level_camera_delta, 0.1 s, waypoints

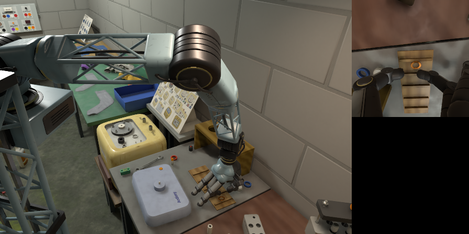R 209 846 773, 1 100 -1, -94 0 -34, 28, tips 0 -26 158, 30 125 157, 0 25 160, -30 125 157. Camera 878, 0 52 85, 100 0 0

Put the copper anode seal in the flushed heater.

R498501496491500496501t500500500i500500500m500501501r500499500
